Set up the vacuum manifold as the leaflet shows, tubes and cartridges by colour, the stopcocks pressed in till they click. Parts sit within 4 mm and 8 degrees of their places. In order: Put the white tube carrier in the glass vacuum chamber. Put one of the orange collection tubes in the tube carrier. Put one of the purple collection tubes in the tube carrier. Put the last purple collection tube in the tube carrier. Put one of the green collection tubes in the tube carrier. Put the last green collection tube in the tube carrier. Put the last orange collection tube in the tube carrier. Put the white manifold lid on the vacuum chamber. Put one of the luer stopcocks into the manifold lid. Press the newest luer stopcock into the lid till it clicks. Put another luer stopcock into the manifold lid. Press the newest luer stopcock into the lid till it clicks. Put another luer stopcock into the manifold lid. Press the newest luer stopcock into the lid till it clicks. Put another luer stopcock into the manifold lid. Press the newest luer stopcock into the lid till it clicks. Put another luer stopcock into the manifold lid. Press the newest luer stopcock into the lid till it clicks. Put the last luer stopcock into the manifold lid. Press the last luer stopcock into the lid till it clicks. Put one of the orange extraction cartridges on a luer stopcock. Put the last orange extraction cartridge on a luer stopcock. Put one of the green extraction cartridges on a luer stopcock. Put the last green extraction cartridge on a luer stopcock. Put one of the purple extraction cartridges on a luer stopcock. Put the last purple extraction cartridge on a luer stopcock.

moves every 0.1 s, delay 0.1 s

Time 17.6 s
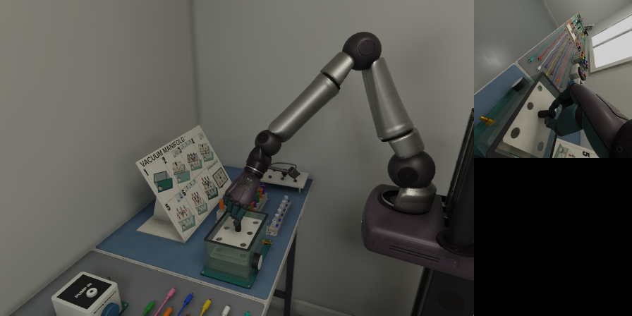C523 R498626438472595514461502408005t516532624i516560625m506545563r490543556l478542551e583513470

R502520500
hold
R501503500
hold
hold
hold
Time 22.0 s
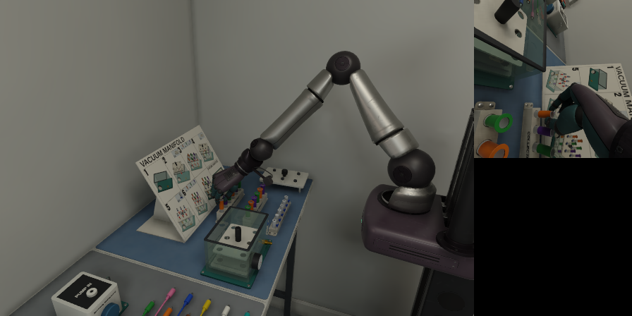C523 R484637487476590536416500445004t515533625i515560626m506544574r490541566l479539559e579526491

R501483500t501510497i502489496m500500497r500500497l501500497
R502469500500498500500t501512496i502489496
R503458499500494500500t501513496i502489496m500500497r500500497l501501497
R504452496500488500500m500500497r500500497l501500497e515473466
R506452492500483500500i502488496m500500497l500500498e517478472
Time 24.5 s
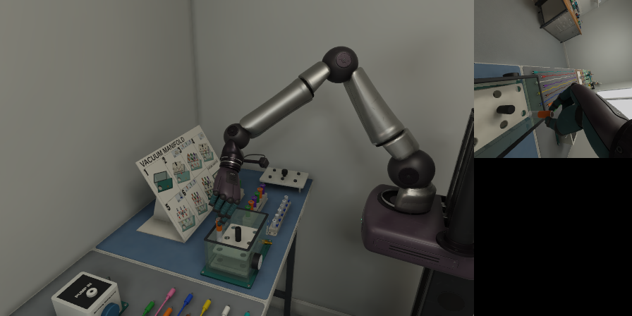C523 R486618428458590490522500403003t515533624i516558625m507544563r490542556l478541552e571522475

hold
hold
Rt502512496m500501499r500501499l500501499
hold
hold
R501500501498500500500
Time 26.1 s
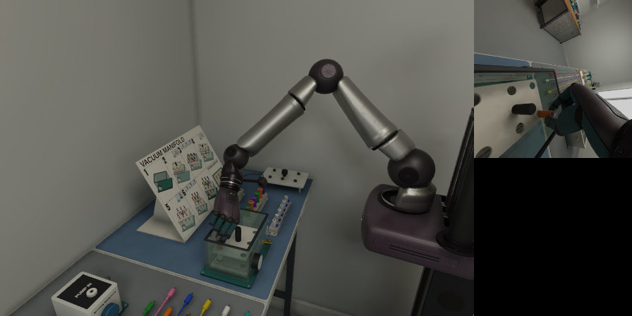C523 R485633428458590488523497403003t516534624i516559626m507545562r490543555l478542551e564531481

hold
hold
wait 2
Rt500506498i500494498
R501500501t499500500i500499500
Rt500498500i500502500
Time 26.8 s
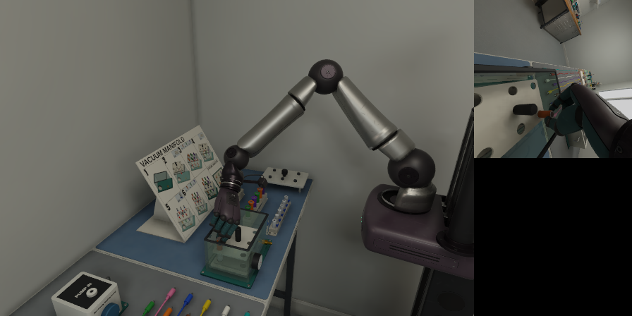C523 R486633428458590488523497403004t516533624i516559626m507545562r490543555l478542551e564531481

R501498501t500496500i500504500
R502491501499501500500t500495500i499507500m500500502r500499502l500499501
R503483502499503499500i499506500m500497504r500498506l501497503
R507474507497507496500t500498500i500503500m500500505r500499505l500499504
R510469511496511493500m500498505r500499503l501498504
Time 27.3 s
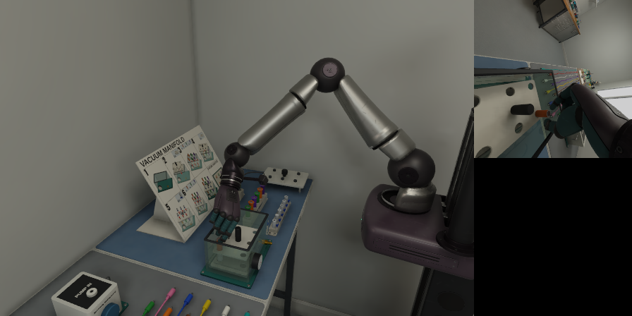C523 R486630429458590488520497402012t515528624i515566626m507543565r490541559l478540553e565530481

R513469517495515490500m499500507r500499505l501499506
R515472522494518489500r500499505e525479494
R516477527494519489500m500501504l500501503
R515480531494519489500l500500501
R514484533494518489500m500500501r500500501
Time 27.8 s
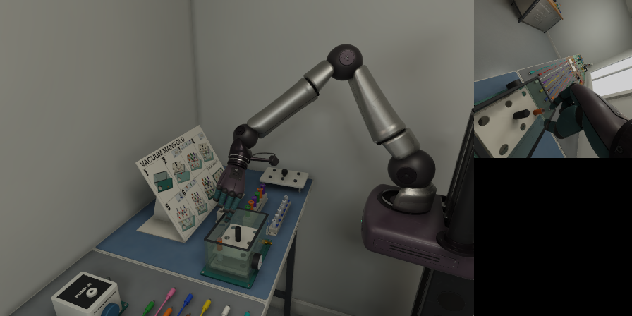C523 R492618438469595489495487401012t515528624i516566626m506543573r490540565l478539559e575521479

R512487535494519488500m500500501
R511491537494519488500
R508493538494519489500
R506497539494518489500
R503499540494518489500
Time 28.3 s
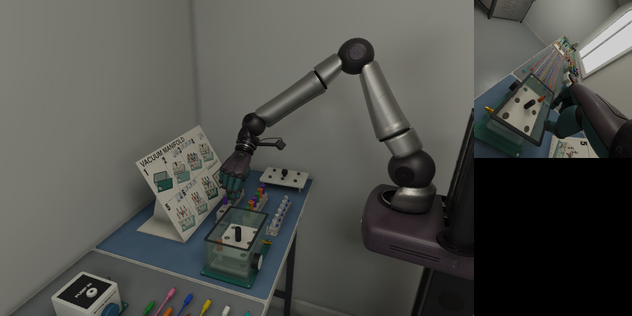C523 R497613453483598487464482409012t515528624i516566626m506543574r490540566l478539559e583517480

R501502540494518489500
R499505540494519489500
R497507539495519489500
R495509538495519488500
R493511537494519488500
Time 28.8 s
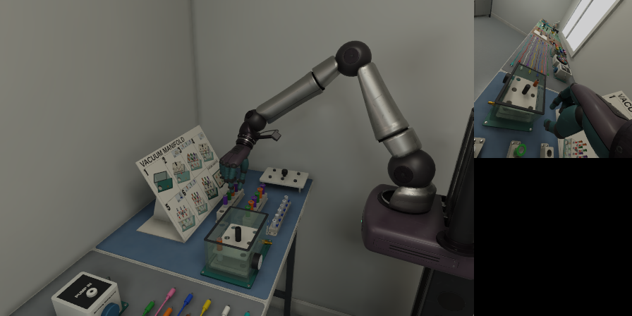C523 R496615471496598481436483425012t515528624i516566626m506543574r490540566l478539559e583519483

R491513536494519489500
R490516535494518489500
R488517534495518489500
R487520531495518489500
R486523529495519489500
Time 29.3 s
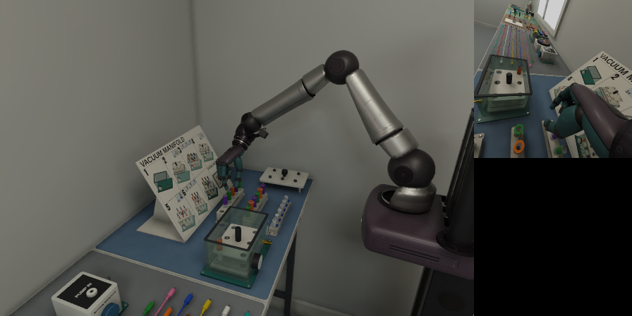C523 R492622487507596471415490448012t515528624i516566626m506543574r490540566l478539559e577525489

R487528526495517490500
R488530522496515492500
R492528515497510495500
R496523508e488516504
R499514503e492509501
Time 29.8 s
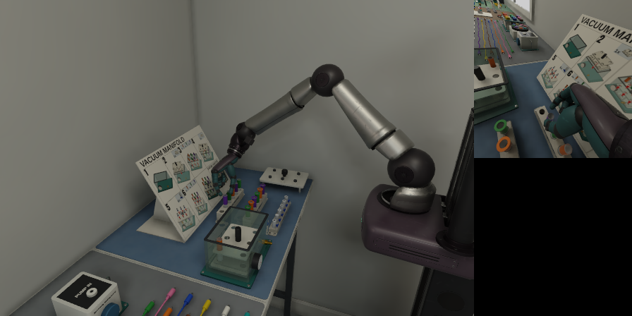C523 R487634496512592463405499468012t515528624i516566626m506543574r490540566l478539559e569535493

Re495505500
hold
R501499500
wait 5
R501499499
hold
hold
R501500499t500504500i500494500
R501501500
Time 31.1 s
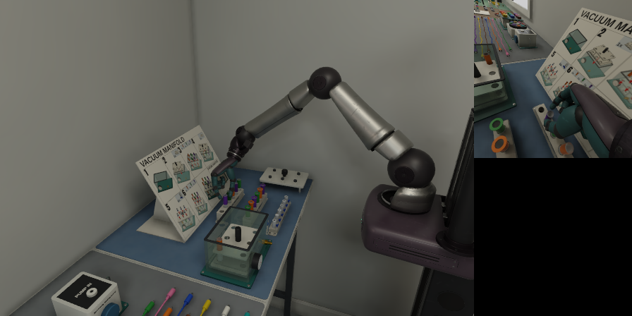C523 R486637496512592463405499469012t515528624i516566626m506543574r490540566l478539559e568537494

Rt500504500i500494500
Rt499504500i500493500
R501500500i500494500
R501498499t500502499i501496498
R501492499t501507498i501493497m500500498r500501498l501501499
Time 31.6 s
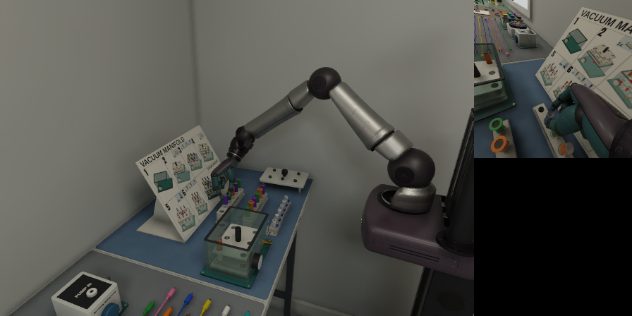C523 R486637496512592463405499469005t515531625i515559627m506544574r490540566l478539559e567538494

R501482499t501512496i502489495m500500497r500500497l501500497
R501466499500497500500m500500497
R500455497500493500500t502512497m500500497r500500497l501500497
R499451493500487500500m500500497r500500497
R498453489500481500500m500500497l501500498
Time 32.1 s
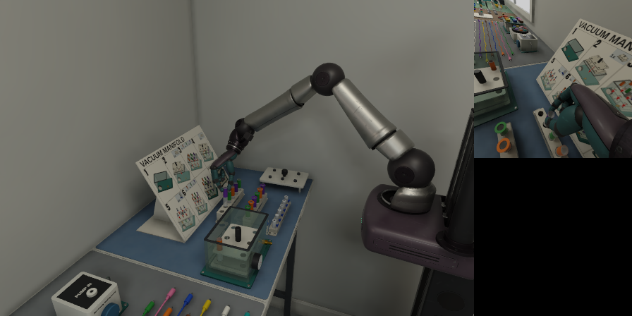C523 R486627496513592463406499466003t515532624i516558625m507544571r490540563l479539556e569533491

R497457484500478500500t501511497m500500497r500500497l500500498
R497459480499477500500
R498462475499476500500m500500497r500501497l500500498
R499465471499476500500
R501469467500476500500m500500497r500501498l500501498
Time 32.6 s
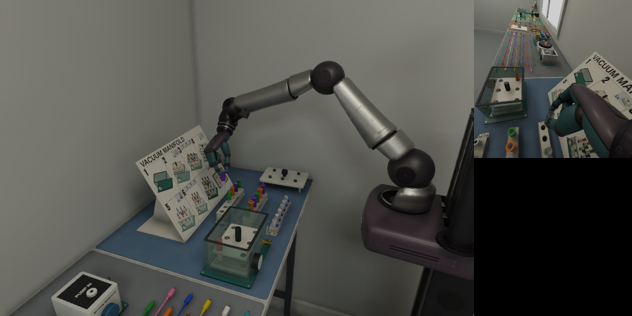C523 R485608489524592469422499438003t515533624i516558625m507544567r490540559l479539553e567533488

R504473464500477500500
R507479461500477500500
R511484460499477500500t502511497m500501498r499501499l500501499
R515491459499477500500
R518498460499477500500
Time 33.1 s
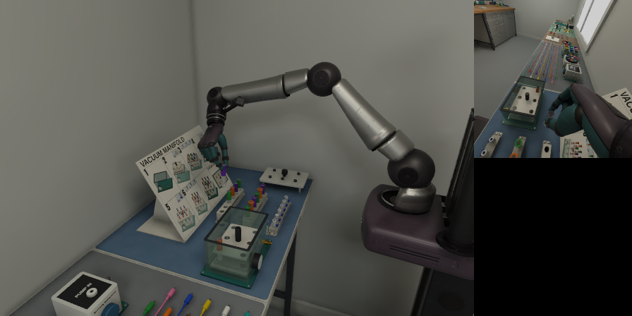C523 R487597473533592479449499414003t515533624i516558625m507544564r490541557l478540551e563533482

R522506462500477500500r500502499l500501500
R525511464500476500500
R527516468500476500500e496496485
R528520472499477500500e495497486
R528525476499477500500e494499489
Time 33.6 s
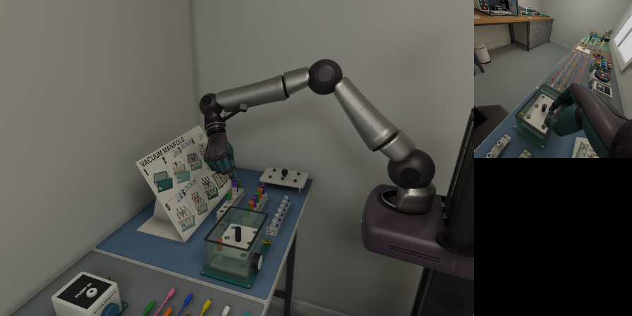C523 R496600457538592492483499401004t516533624i516558625m507545562r490543556l478542551e562530476

R528528479499477500500
R527531483500479500500
R525533486500482500500
R519529491500487500500
R512523495
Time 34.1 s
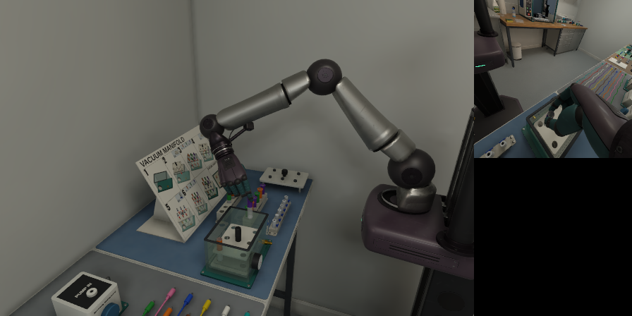C523 R508613448539592505516498401004t516533624i516558625m507545562r490543556l478542551e560530472

R506513498
R503506500
hold
hold
hold
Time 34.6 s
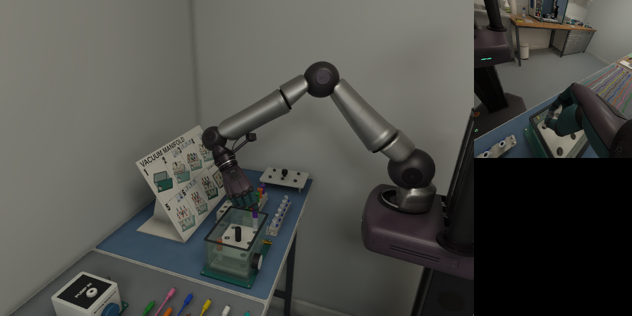C523 R511619447539592507522498403004t516533624i516558625m507545562r490543556l478542551e558531471

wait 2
R503500500502500501500
R504502500503499502500
R504507499
R503514499
R502524500
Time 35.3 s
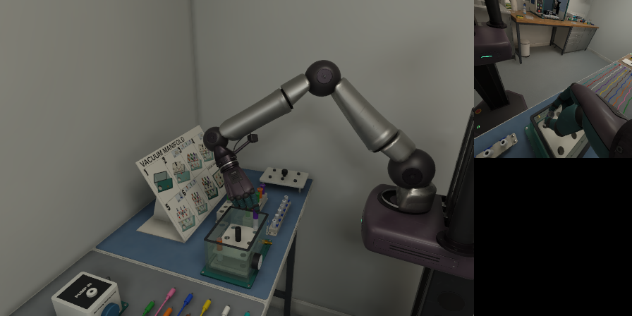C523 R511621447537592510523501403004t516533624i516558625m507545562r490543556l478542551e559530471

R501530501
R501529501
R501522500
R502512500
hold
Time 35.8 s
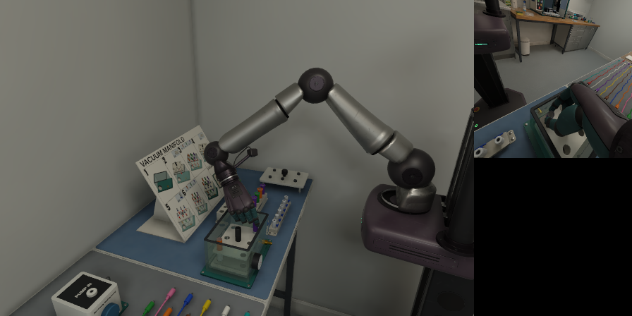C523 R511632447537592510523501403004t516533624i516558625m507545562r490543556l478542551e555535472

hold
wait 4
R501500500t501506499i501495499
Rt499500500i500499500
Rt500498500i500502500
R501499501t500496500i499504500
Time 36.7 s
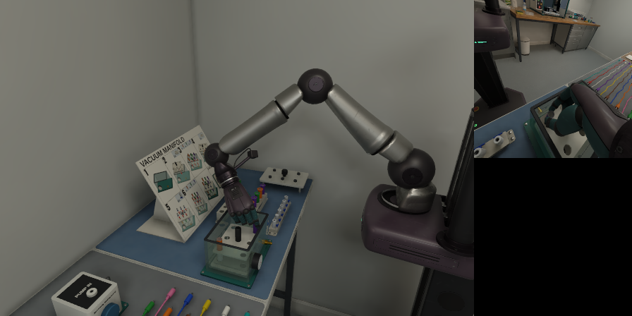C523 R511633447537592510523501403005t515532624i516559626m507545562r490543556l478542551e554536472

R501491501501502501500t500496500
R501482502501503502500i499504500m500500501
R500470504503507504500t500499500i500503500m500500502r500499502l500500503
R498463507504512507500m500499507r500498506l501498505
R495460511506516509500i500502500m500499505r500498504l501497505
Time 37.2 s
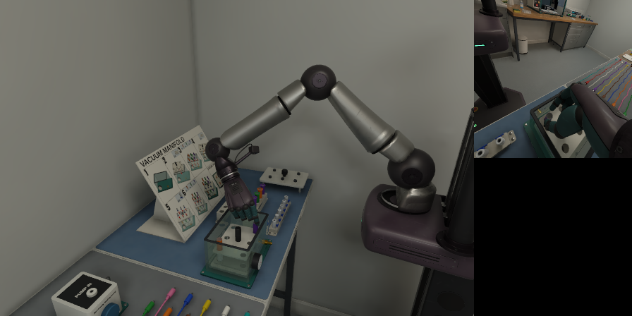C523 R511628447535593510520503402012t515527624i515564626m507545563r490543556l478542551e558532472

R492462516506518510500m499499507r500498506l501498504
R489466521507519511500m499500505r500499505l500500503
R487471526507520511500m500500505l500500502
R487476530507520511500m500500502l500500502
R487481533507519511500m500500502r500500501
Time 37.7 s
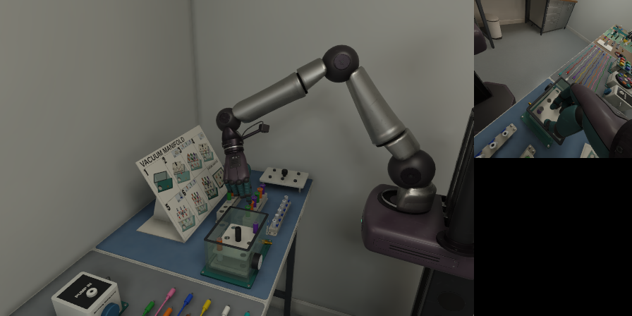C523 R506613455524597511491514401012t515528624i515566626m506544572r490540565l478539558e571520470

R487486535507519511500r500500501
R487490537507519511500e515490495
R488494538507519511500e513492495
R490497539508519511500e512493497
R492500539508519511500
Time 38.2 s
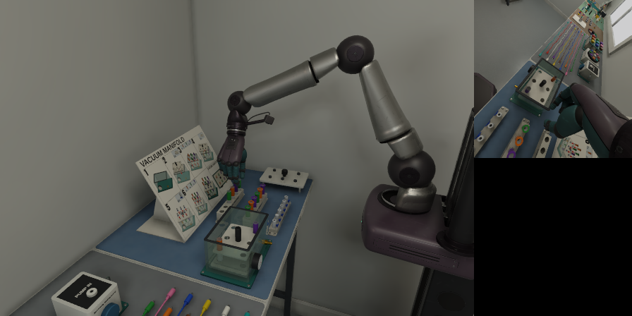C523 R499607470512598516460519411012t515528624i515566626m506543574r490540566l478539559e579514469

R493502540508520511500
R494505540507519511500
R495507539507519511500
R497511539507519511500
R499513538508519511500
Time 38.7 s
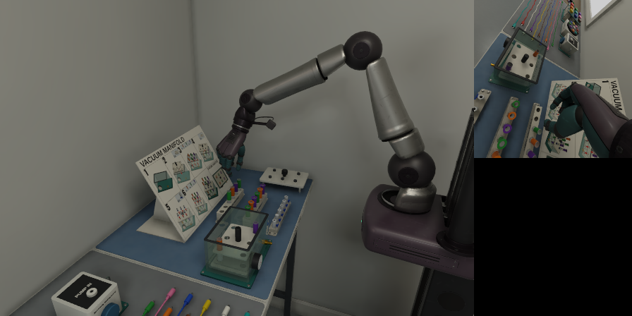C523 R495608488502597525432520429012t515528624i515566626m506543574r490540566l478539559e584512469

R500515538508519511500
R502517536508519511500
R503520534507520512500
R504524533507520512500
R504527530508519511500
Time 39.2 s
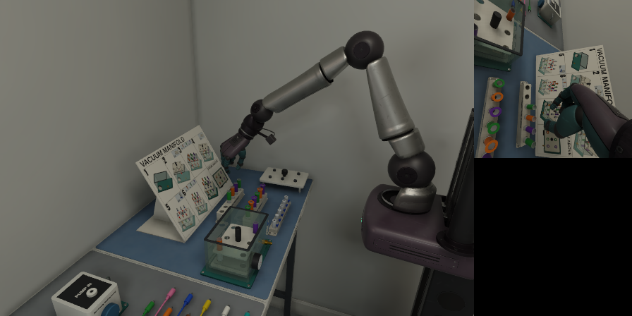C523 R494615505495593536412513455012t515528624i515566626m506543574r490540566l478539559e585512471

R504531527508519510500
R505535522507517510500
R505538517506514509500
R504534511504509506500
R502526506
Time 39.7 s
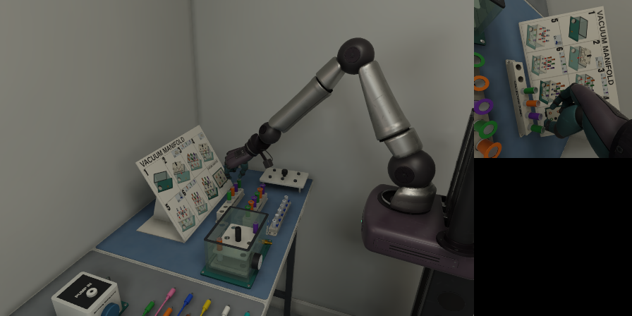C523 R496630517493588548402502482012t515528624i515566626m506543574r490540566l478539559e583518481

R501514502
R501506500
hold
hold
hold
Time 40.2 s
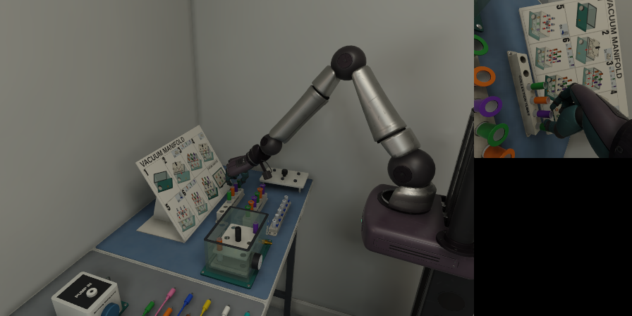C523 R496637519493587550401500485012t515528624i515566626m506543574r490540566l478539559e582522488

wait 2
R502500500t500505500i500494500
R502501500
Rt500505500i501494500
Rt500505500i501494500
Rt500505500i501494500
R501498500t500503499i500495498
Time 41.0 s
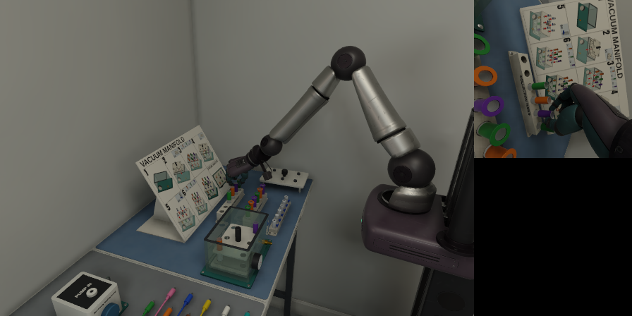C523 R496637519492587549401500485004t515532625i516560626m506544574r490540566l478539559e582522488

R501492500t501508497i501491496m500500497r500500498l501500498
R501483500t501512495i502489495r500500497
R501468499m500500497l501501497
R501455498t502513496m500500497r500500497
R501445494t501512497i501489497m500500497r500500497l501500498
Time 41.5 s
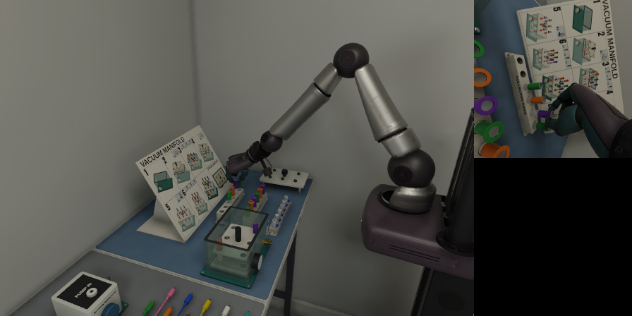C523 R496632519493587549401500485002t515533624i516558625m506544572r490540563l479539557e583519484

R500442486500498500500m500500497r500500497l500500498
R499446473500492500500
R498453461500486500500t502511497i502488496m500500497r500500497l500500498e524482467
R498464451500482500500e526486479
R498473444500480501500m500500497r500501497l500501498e525489486
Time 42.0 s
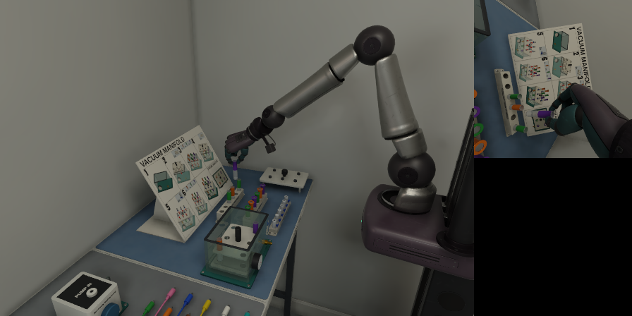C523 R495609510488586549403500477002t515534624i516558626m506544568r490540560l479540554e591508465

R499481440500479501500
R500487438500479501500t502512496i502489496m500500497l500501498
R501491438500479501500
R502495437500480500500m500501498r499501499l500501499
R503499437500484500500
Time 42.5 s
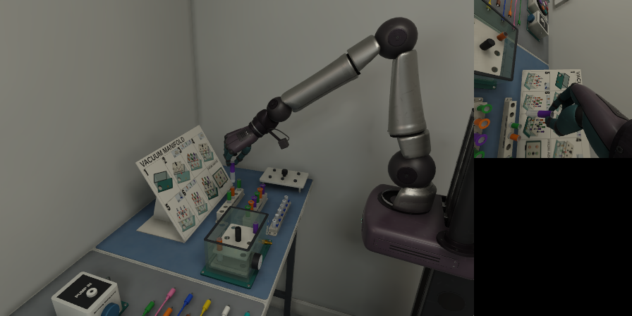C523 R494600484473586543415499448002t515533624i516558626m506544564r490541557l478541551e600504460

R503505438500488500500
R504515443r500502499
R504525453
R504537469499499500500
R503542484
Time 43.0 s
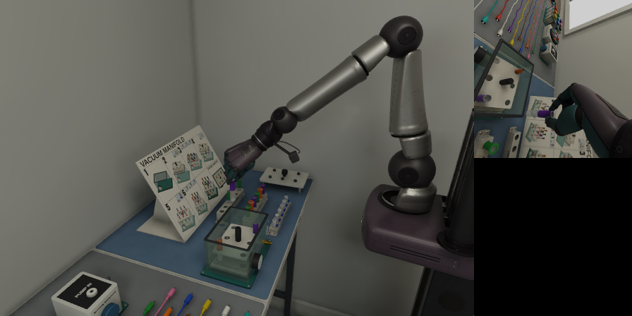C523 R495605457466586538424499435003t515534624i516558626m506545563r490543556l478542551e600504458

R502536495
R501525499
R501513499500500501500
hold
R502501500
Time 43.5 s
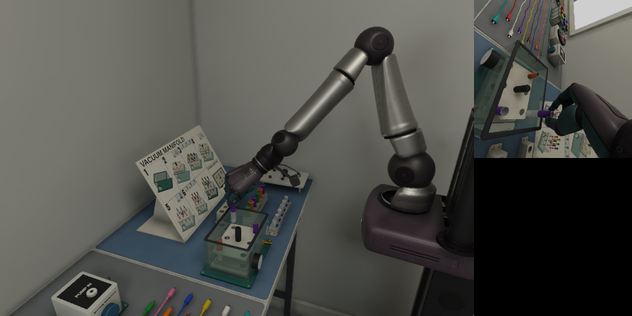C523 R495619453466586538425499434003t515534624i516558626m506545563r490543556l478542551e591510471

hold
hold
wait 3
R502500501499500501500
R502502502498500501500
R502508502498500501500e496511523
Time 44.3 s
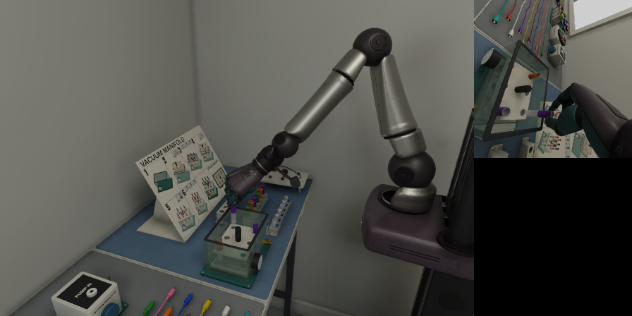C523 R495619453465586538425498434003t515534624i516558626m506545563r490543556l478542551e591510473

R501514501e491515525
R501524500
R501530500
R502529500
R502522499
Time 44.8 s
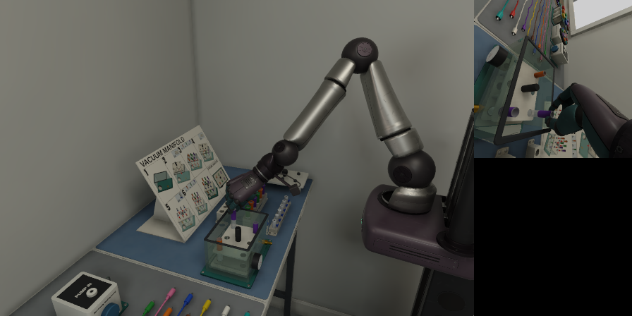C523 R495627454465586536425497434003t515534624i516558626m506545563r490543556l478542551e586518484

R502512499
hold
hold
hold
hold
hold
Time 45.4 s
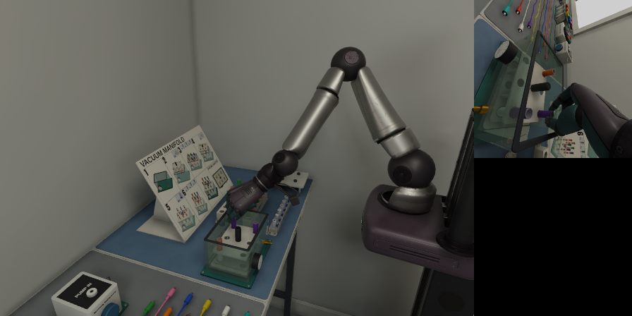C523 R495633453465586536425497434003t515534624i516558626m506545563r490543556l478542551e582523489

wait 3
R501500501
hold
hold
R501499501
hold
hold
Rt502506498i501494498
R501500500t499500500i500499500
Rt500498500i500502500
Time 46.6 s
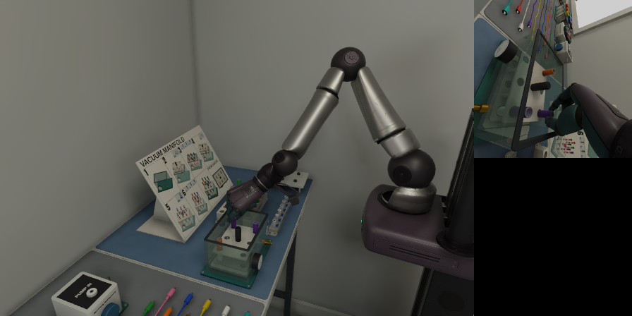C523 R495633454465586536425497434003t516533624i516558626m506545563r490543556l478542551e582523490

R501499500t500496500i500504500
R501493500t500495500i499507500m500500502r500499502l500499501
R502485500i499506500m500497504r500496504l501498505
R502473501t500498500m500500505r500499505l500499503
R503465503i500501500m500498505r500499503l501499505
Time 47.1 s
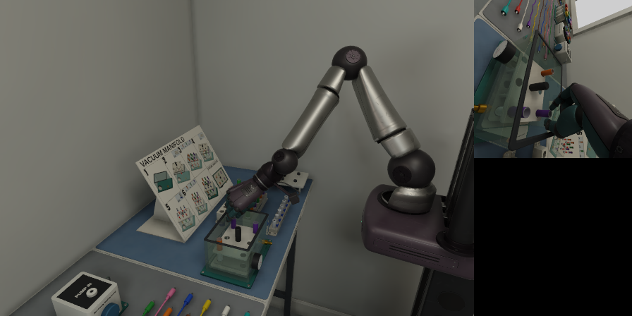C523 R495631454465586536425497434012t515528624i515565626m507544565r490542558l478541552e583521488

R506464514499501499500m500500507r500501504l501499504
R510470527497503497500r500500504
R513481543496504496500m500501504l500499502
R512490553495505495500r500500502l500500502
R509498559494505494500r500500502
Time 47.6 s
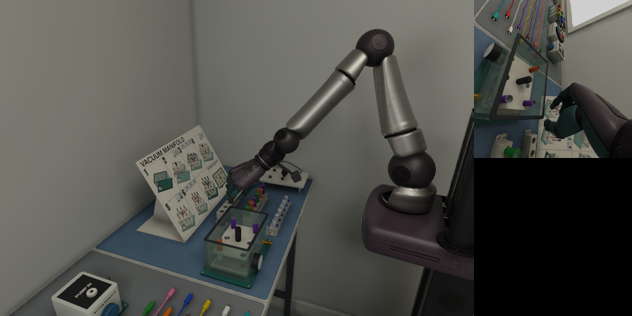C523 R498618462468588535423497436012t515527624i515567626m507543573r490541564l479539558e596511477

R504504561494505494500e500504509
R497509560494505494500r500499501
R490514558495505495500
R484519554495504495500
R480524549496504496500
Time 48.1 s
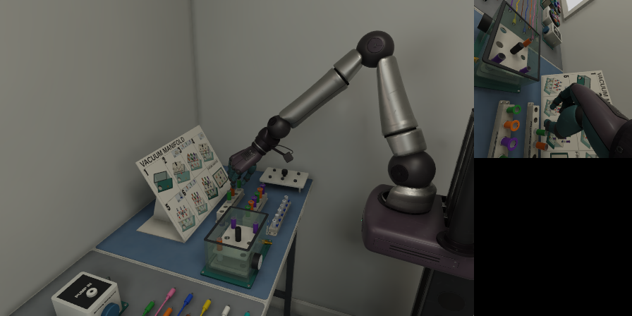C523 R498621488478593529418498443012t515527624i515566626m507544574r490540566l478539560e596513482

R480529537498502497500
R483533525
R490529513
R496522505
R499511501
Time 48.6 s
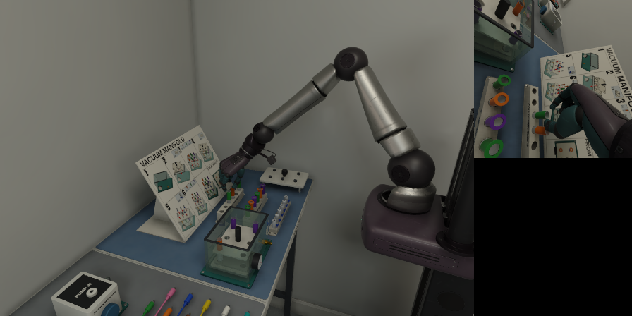C523 R490634503483595526416500445012t515527624i515566626m507544574r490540566l478539560e584524493

hold
R501501500
hold
hold
hold
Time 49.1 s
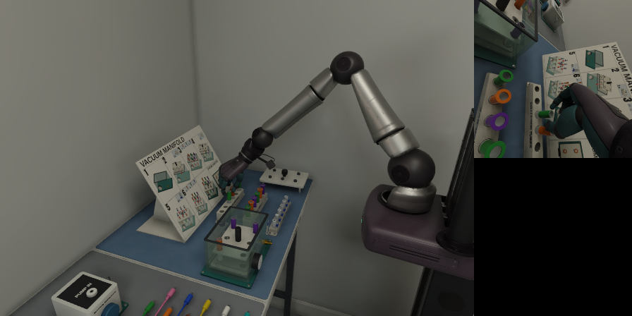C523 R490637504483595526416500445012t515527624i515566626m507544574r490540566l478539560e584526495

hold
R501499499t500505500i500494500
R501500499
Ri500493499
Rt500504500i501493500
Rt500504500i501494500
R501498500t500503499i501496499
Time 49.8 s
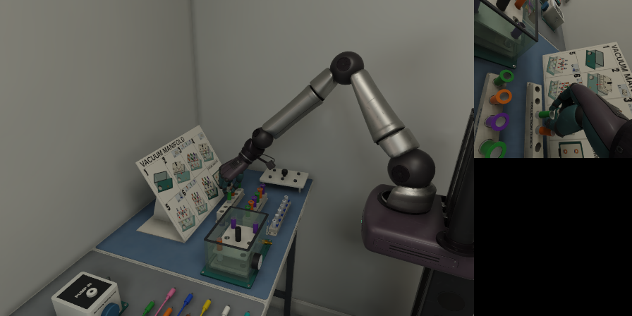C523 R490637503483595526416500445005t515532624i516560626m507544574r490540566l478539560e583527495

R501492500t501507497i501493496m500500498r500500498l500500498
R501483500t501511496i501490495m500500497r500500497l501500497
R501468500m500500497
R501455498t501511497i502490497m500500497r500500497l501501497
R504446492m500500497r500500497
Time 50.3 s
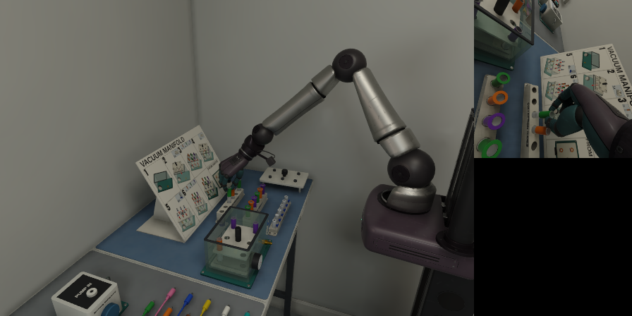C523 R490632503483595526416500445003t515533624i516558625m507544571r490540563l479539557e585524492

R507444483m500500497l500500498
R512450468m500500497r500500497l500500498e520470457
R514459456e520473456
R514472446499497500500t501510497m500500497r500501497l500501498e519479462
R511481441499493500500
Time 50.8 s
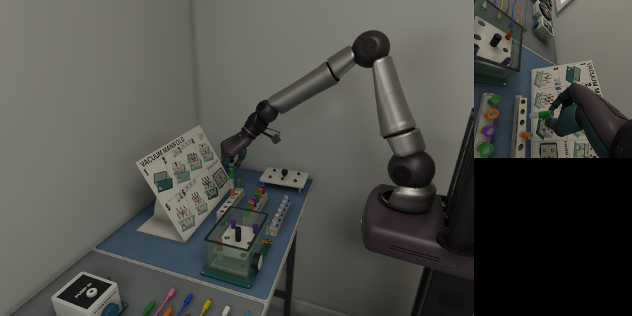C523 R493610494483595526416500445003t516533624i516559625m507544567r490540559l479540554e593511475

R507489438499489500500m500500497l500501498
R504494436500487500500m500501498r500501499
R500499436500486501500
R497503437500487501500
R492508438499487501500r499501499l500501499
